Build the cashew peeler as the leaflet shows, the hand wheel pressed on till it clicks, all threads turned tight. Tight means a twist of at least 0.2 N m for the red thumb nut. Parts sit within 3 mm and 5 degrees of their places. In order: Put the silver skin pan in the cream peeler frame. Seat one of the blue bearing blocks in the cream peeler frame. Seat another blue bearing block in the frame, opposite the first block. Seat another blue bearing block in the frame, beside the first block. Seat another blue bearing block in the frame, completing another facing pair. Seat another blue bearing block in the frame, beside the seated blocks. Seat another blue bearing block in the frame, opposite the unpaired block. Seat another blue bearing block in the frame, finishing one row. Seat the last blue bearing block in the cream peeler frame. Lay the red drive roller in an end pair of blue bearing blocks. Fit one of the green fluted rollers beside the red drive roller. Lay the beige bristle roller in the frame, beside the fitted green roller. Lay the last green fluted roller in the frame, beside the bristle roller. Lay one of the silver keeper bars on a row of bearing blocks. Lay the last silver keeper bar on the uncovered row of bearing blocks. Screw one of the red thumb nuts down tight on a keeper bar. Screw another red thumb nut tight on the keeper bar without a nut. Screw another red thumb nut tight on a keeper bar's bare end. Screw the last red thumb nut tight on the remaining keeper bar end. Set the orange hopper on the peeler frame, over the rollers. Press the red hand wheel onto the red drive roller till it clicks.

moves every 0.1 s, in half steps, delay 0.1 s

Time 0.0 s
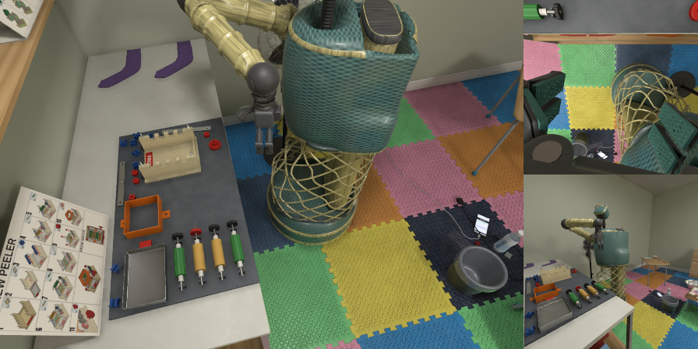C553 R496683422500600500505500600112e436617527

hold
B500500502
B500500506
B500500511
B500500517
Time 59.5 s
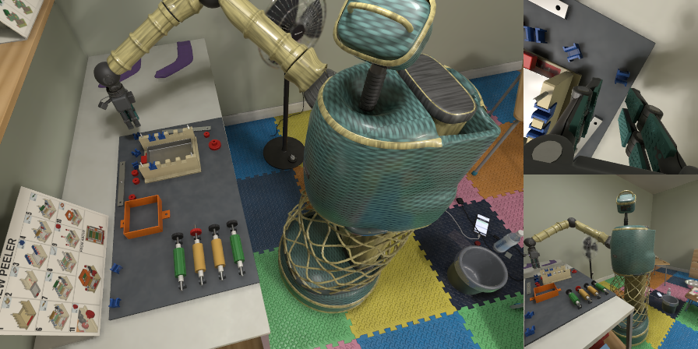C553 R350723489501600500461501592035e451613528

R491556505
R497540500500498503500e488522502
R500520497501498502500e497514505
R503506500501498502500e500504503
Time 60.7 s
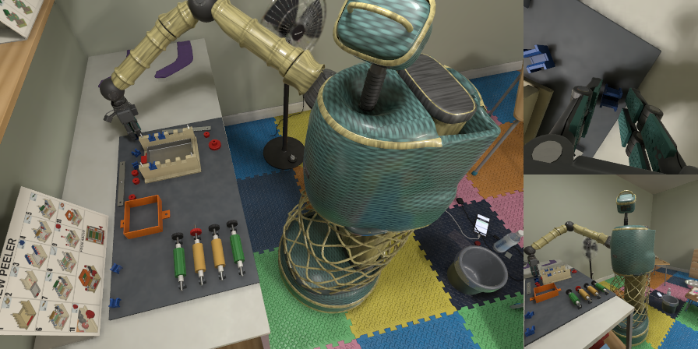C553 R346741491500600500457500590035e444622526

hold
R502498499
hold
R500498500500500500477
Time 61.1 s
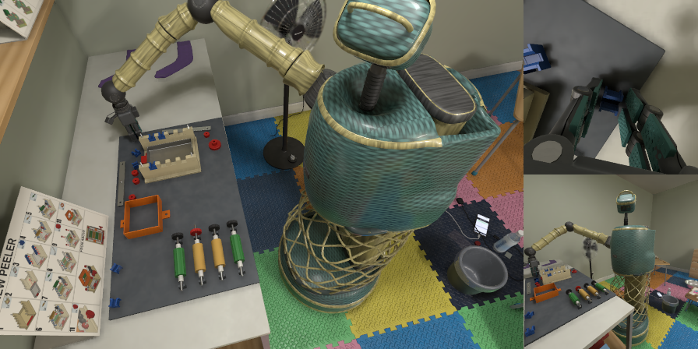C553 R346743491500600500457500590035e444623526

hold
hold
hold
R502496499
R502476499
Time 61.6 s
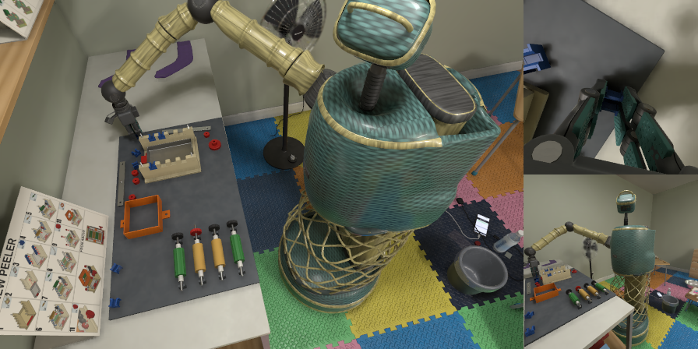C553 R346742491500600500457500590023e444623526

R503450497
R505424493500502500500e522466508
R510410487500506500500e526458507
R518406478500506500500e530450502
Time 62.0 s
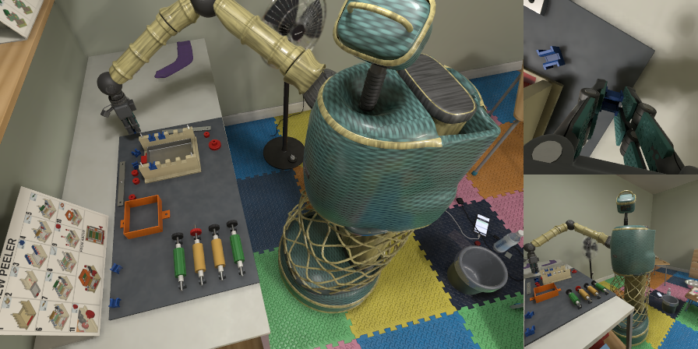C553 R348728489500600500459500591023e449616527

R529410466502506499500e532446497
R543428449502506499500
R556452433500506500500
R563476425499506498500
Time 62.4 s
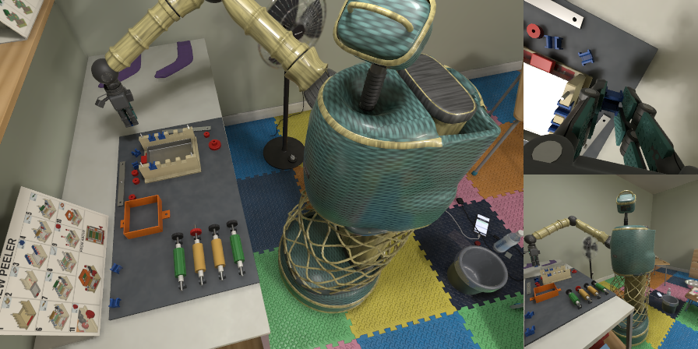C553 R355713481499600500462499593023e454606527

R565490421500506497500e516462479
R568498419500508497500e514466476
R568498419499508498500e513464471
R569496420499506498500e511464470
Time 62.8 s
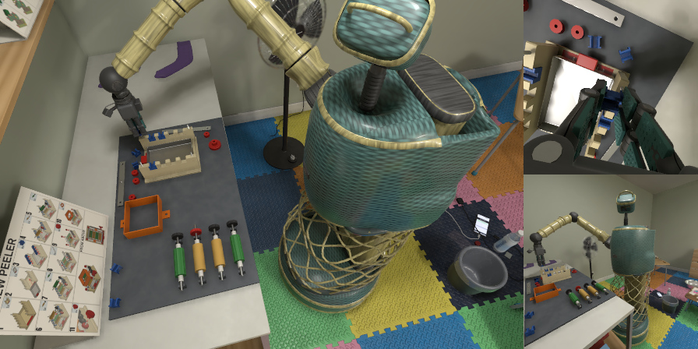C553 R371711462500600500468499595023e459595520

R568496419500506500500e511464466
R566500420500506500500e508468462
R563504422499506498500e505470459
R556516433499506498500e498478460
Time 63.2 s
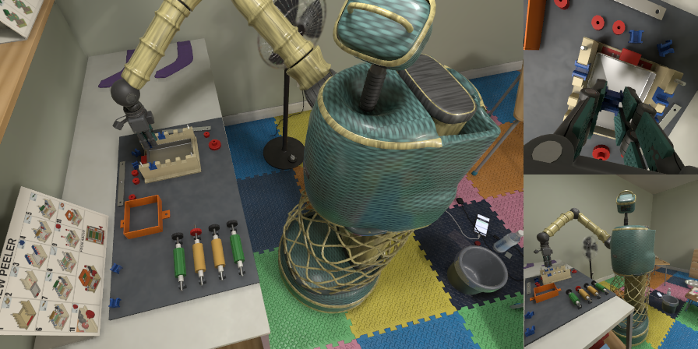C553 R384711447499600501472499596023e461589514

R545526448e492488465
R526534468499502498500e487500475
R513534487e486508486
R505522496500502500500e492508496
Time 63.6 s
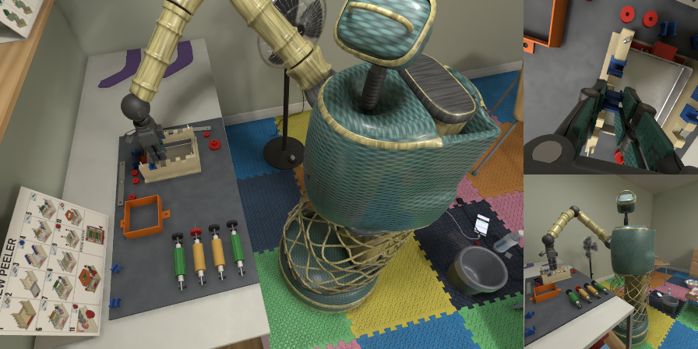C553 R393717437500600500475500597023e460585506

R502506499e497502500
hold
hold
hold
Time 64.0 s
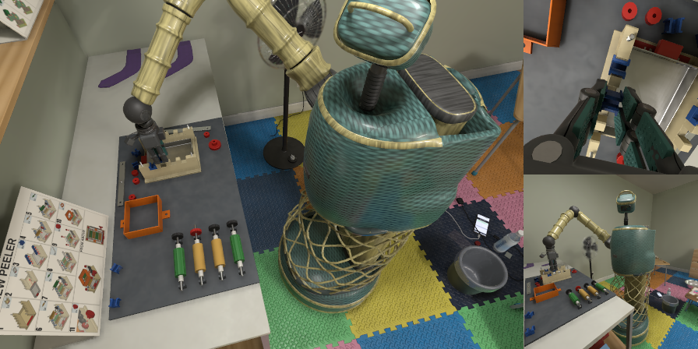C553 R393719437500600500475499597023e458586505

R499504498499500498500
R500508497497500497500
R500510497497500497500
R499510498
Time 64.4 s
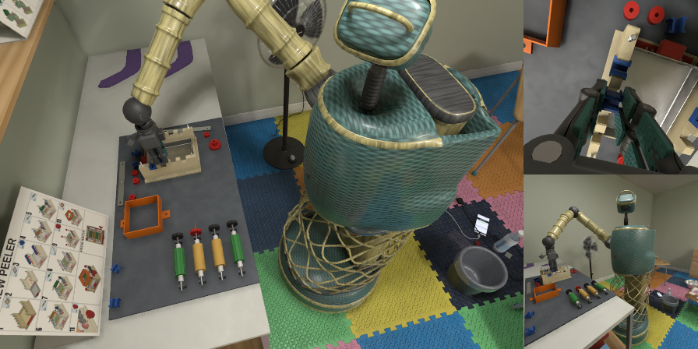C553 R393720437501600499475501597023e458587505

R499510498
R502510499
R502510499
R500510500
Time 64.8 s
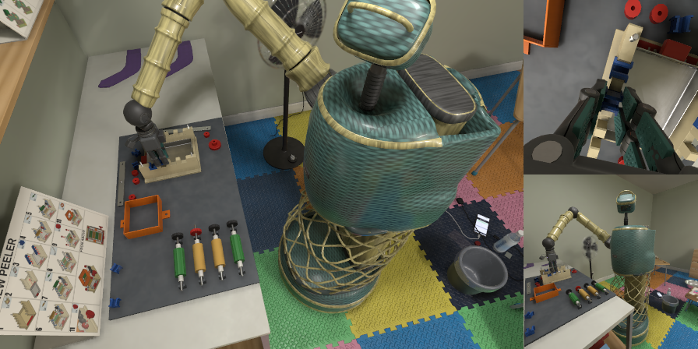C553 R393723436501600499475501597023e456589505

R500510500
R500510500
R502510499
R502510499
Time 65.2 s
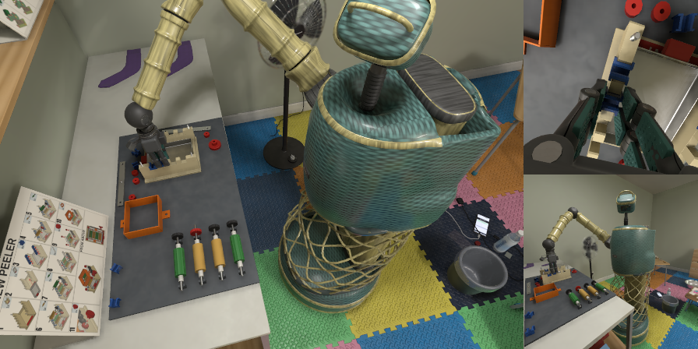C553 R393725437501600499475501597023e455590504

R500508500
R500506500
hold
hold
R500504500500500500512
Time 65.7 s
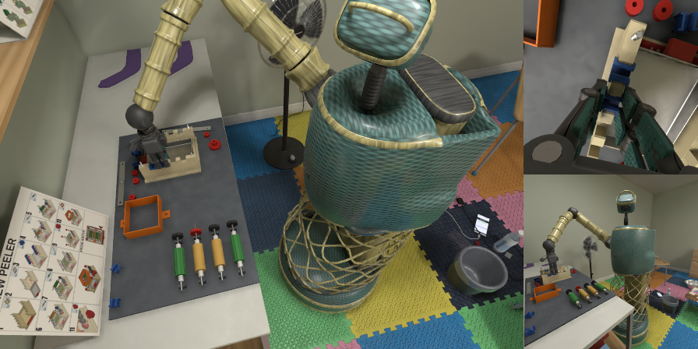C553 R393726437501600499475501597023e455590504

hold
hold
hold
R502488499
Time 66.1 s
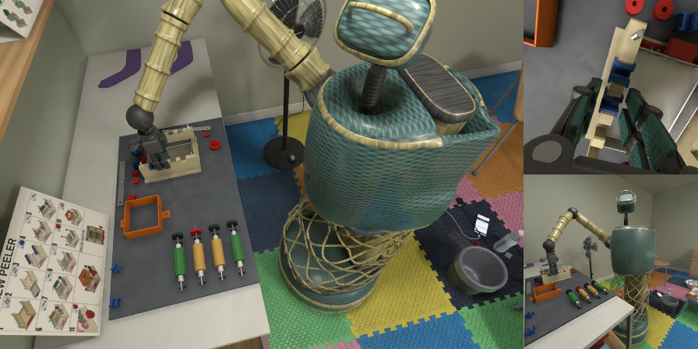C553 R393727437501600499475501597035e454590504

R502466499
R500452487
R494458455e503488479
R489476426502502499500e485498450
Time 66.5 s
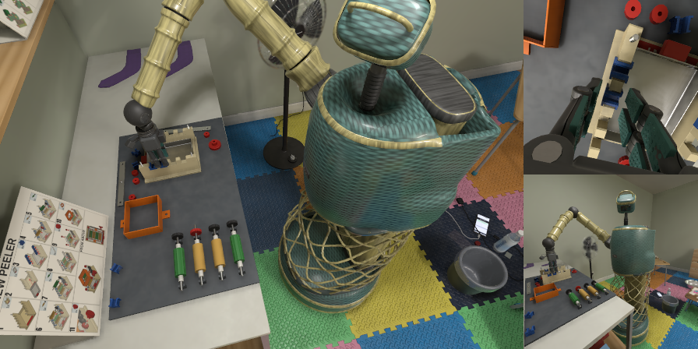C553 R393721436501600499475502597035e457588504

R487498405e470504426
R485512396500504500500e464508415
R486516395e465514413
R486516395500504503500e469518414
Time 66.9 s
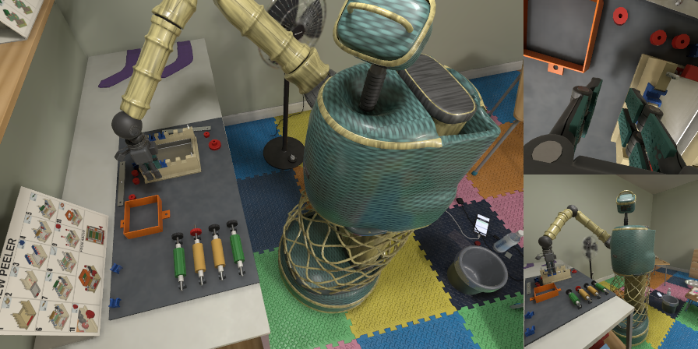C553 R390719416502600499477501597035e451588489

R485516396
R485518396500504500500
R486518395500504500500
R486516395498504501500e478528417
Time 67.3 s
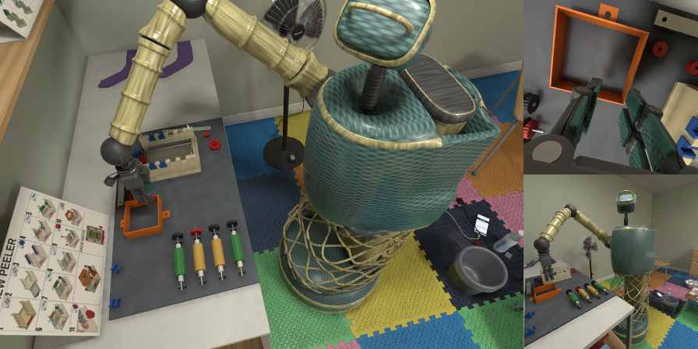C553 R387723390502600500480500598035e444594464

R486516395e481532420
R486516398498504501500e484534417
R485516396500504503500e487538418
R485516396500504503500
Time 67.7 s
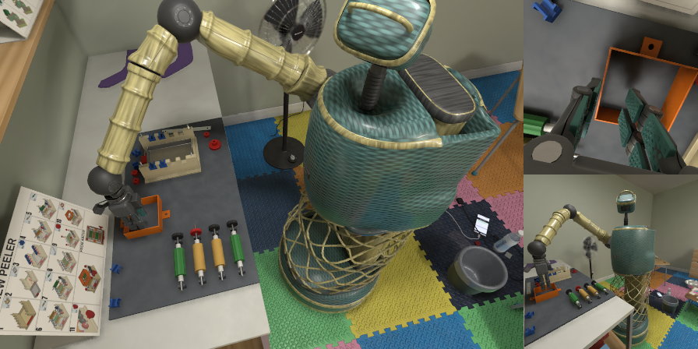C553 R384727370501600500483500598035e441599450

R486518395
R485516396498504501500
R485518396e495552419
R485518396500504503500e495558419
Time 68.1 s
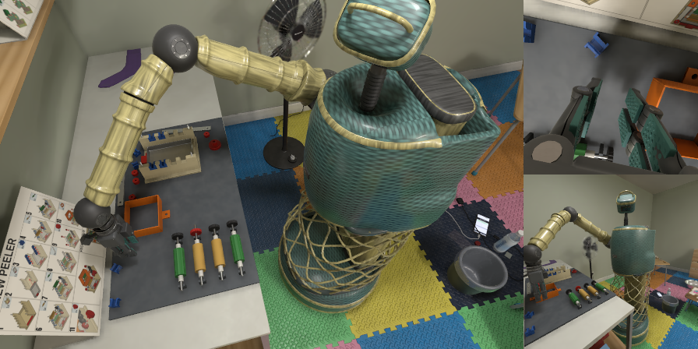C553 R381731344501600500486500599035e439612427

R485518396
R486516401498502501500
R487514412498504501500
R488512429
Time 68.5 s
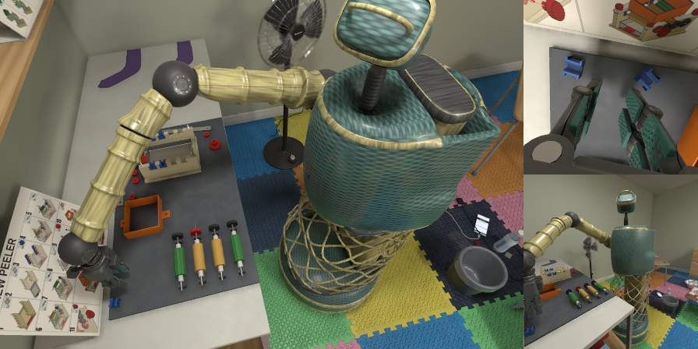C553 R378734324501600500488500599035e439623413

R491508445
R494506464
R496502483
hold
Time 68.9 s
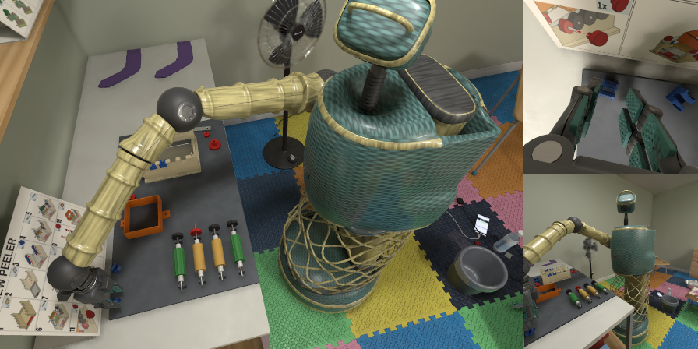C553 R376736311500600500489500599035e441633402

hold
hold
hold
hold
R500500503
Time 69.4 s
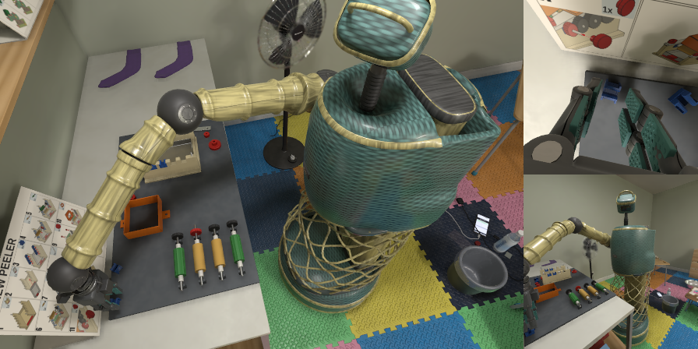C553 R376736311500600500489500599035e441633402

hold
hold
hold
R497514497
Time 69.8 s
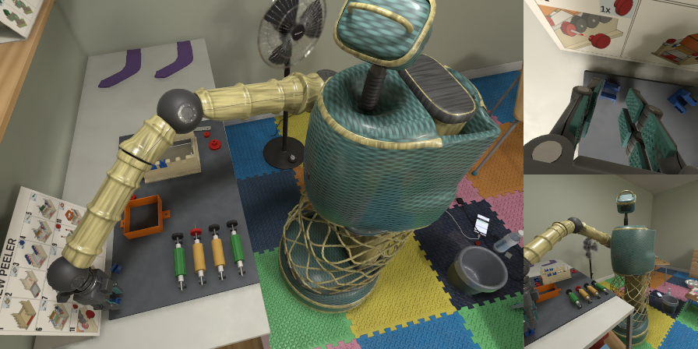C553 R376736311500600500489500599035e441632402

R496528495
R497534497e493526495
R499526498e492522496
R500514500e496512495
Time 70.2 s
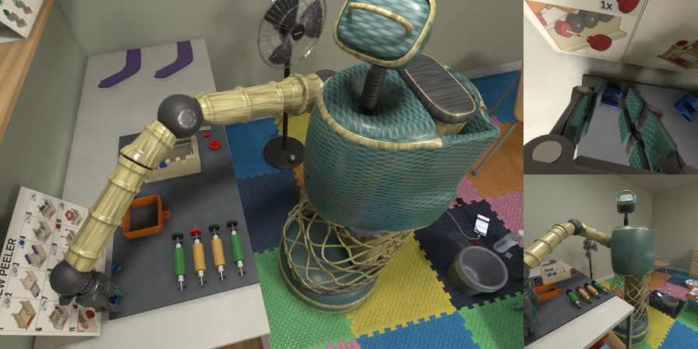C553 R376741310500600500489500599035e440636401

R500504500501500502500e500504497
hold
hold
R500500500500500500477
